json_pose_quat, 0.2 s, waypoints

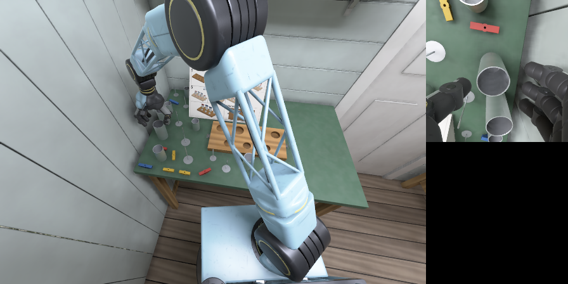R 608 454 113, 1 8 -100, 17 98 8, 72, tips 0 -49 176, 30 46 178, 0 46 178, -30 46 178. Base. Camera 12 200 746, 58 -3 -82, -5 -100 0
{"arm": {"position": [0.608, 0.454, 0.113], "rotation": [0.002, 0.088, 0.995, 0.042], "gripper": 0.072, "thumb": [0.000, -0.049, 0.176], "index": [0.030, 0.046, 0.178], "middle": [0.000, 0.046, 0.178], "ring": [-0.030, 0.046, 0.178]}, "base": [0.000, 0.000, 0.000]}

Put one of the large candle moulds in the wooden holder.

{"arm": {"position": [0.610, 0.452, 0.102], "gripper": 0.069, "thumb": [0.000, -0.047, 0.176], "index": [0.030, 0.045, 0.178], "middle": [0.000, 0.045, 0.178], "ring": [-0.030, 0.045, 0.178]}}
